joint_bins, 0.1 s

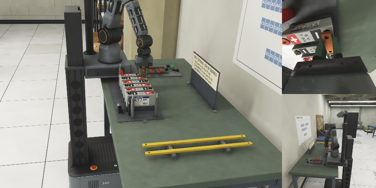R joints 57 12 138 1 30 -146, 227 -251 119, 0 0 -100, 100 -2 0, 21. Torso joints 579. Base. Camera -141 -1825 739, 20 88 -42, 98 -21 4

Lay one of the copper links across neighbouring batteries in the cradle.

128 128 128 128 128 128 99 128 128 128 128
